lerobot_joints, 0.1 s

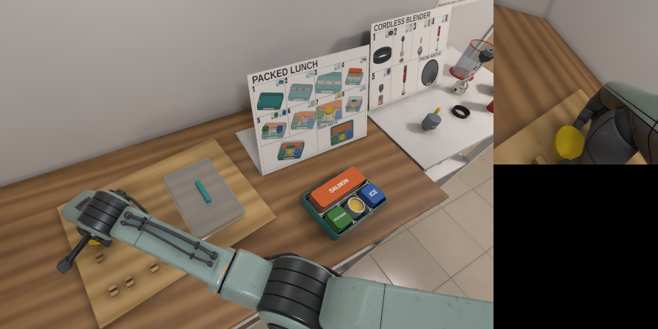R joints -64 48 46 -11 -57 18, 445 707 909, 1 1 -100, 66 75 2, 34, tips 19 19 149, 20 90 150, 8 52 89, -13 48 80. Torso joints 685. Camera 142 408 1605, 58 -10 -80, -7 -99 8
{"j1.pos": -63.7, "j2.pos": 47.7, "j3.pos": 45.7, "j4.pos": -10.8, "j5.pos": -56.9, "j6.pos": 17.7, "grip.pos": 29, "thumb_x.pos": 19.4, "thumb_y.pos": 18.5, "thumb_z.pos": 148.9, "index_x.pos": 19.8, "index_y.pos": 90.2, "index_z.pos": 150.2, "middle_x.pos": 7.7, "middle_y.pos": 52.5, "middle_z.pos": 89.2, "ring_x.pos": -13.4, "ring_y.pos": 48.1, "ring_z.pos": 79.6, "t1.pos": 685.0}

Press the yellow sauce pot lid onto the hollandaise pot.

{"j1.pos": -63.7, "j2.pos": 47.6, "j3.pos": 45.6, "j4.pos": -10.9, "j5.pos": -56.5, "j6.pos": 17.8, "grip.pos": 16, "thumb_x.pos": 19.4, "thumb_y.pos": 22.5, "thumb_z.pos": 147.9, "index_x.pos": 19.8, "index_y.pos": 87.2, "index_z.pos": 149.2, "middle_x.pos": 7.8, "middle_y.pos": 52.5, "middle_z.pos": 89.0, "ring_x.pos": -13.4, "ring_y.pos": 48.1, "ring_z.pos": 78.6, "t1.pos": 684.9}
